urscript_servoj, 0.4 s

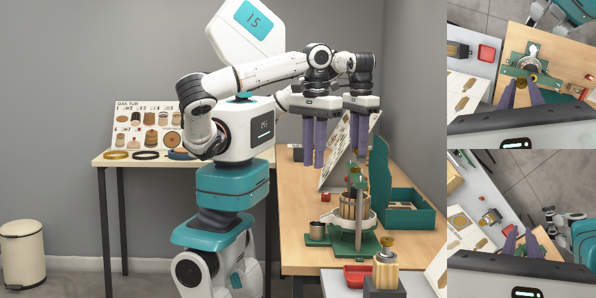R joints 149 52 -124 93 -57 105 -33, 412 -328 352, 0 -1 -100, -93 38 0, 22. L joints 129 7 -106 73 -50 93 106, 453 5 317, 0 0 -100, -70 71 0, 31. Torso joints 385. Base. Camera 775 -1584 679, -43 88 -22, 90 43 -1
servoj([2.6011, 0.9135, -2.1641, 1.6289, -0.9906, 1.8239, -0.5808]) # right
rq_move(211) # right
servoj([2.2551, 0.1212, -1.8553, 1.2763, -0.8736, 1.6145, 1.8490]) # left
rq_move(194) # left
set_torso([0.385])
set_base([0.000, 0.000, 0.0000])

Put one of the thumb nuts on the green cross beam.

servoj([2.6045, 0.9201, -2.1639, 1.6329, -0.9927, 1.8237, -0.5812]) # right
servoj([2.2579, 0.1160, -1.8563, 1.2769, -0.8729, 1.6140, 1.8526]) # left
rq_move(255) # left
set_base([-0.002, 0.000, -0.0039])
